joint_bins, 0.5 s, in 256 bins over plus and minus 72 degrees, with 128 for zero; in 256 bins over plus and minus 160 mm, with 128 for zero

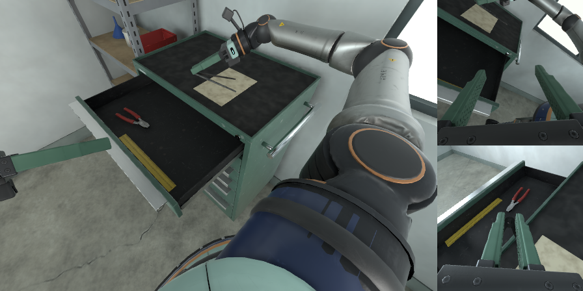R joints 90 83 -93 82 -32 53 -55, 522 -398 225, 59 66 -47, 63 -74 -25, 17. L joints 52 25 -35 116 -84 72 16, 364 -46 299, -8 -92 -38, -79 -17 58, 80. Torso joints 374. Camera 92 -54 535, 43 -44 -79, -72 -69 0

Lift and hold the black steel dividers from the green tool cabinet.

120 140 130 167 157 104 132 0 116 108 126 99 142 121 94 255 128
